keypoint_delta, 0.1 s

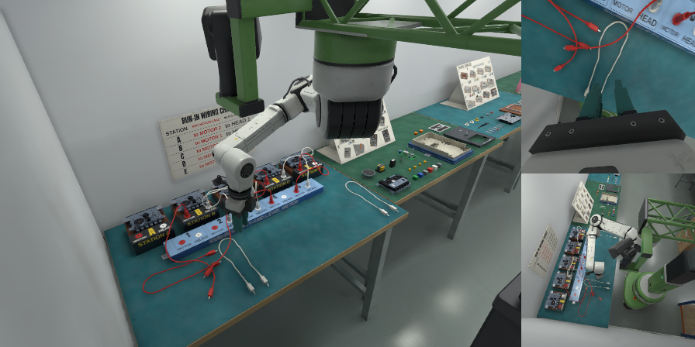R -99 650 732, -7 100 3, 42 0 91, 26. Base. Camera 812, -3 53 85, 100 5 0

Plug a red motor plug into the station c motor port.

R493503488509499491476498499 B500500500
